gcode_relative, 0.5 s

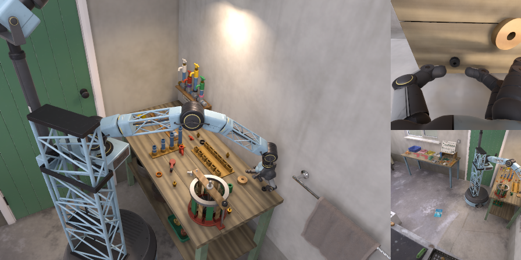R 450 -847 51, 14 -6 -99, 60 80 4, 39, tips 0 -33 158, 30 125 157, 0 30 160, -30 125 157. Base. Camera -801 -874 1291, 75 29 -59, 39 -92 5

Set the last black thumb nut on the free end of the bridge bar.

G91 G1 X7.5 Y-6.0 Z-32.1 A0.0 B0.0 C-1.7 S38.8
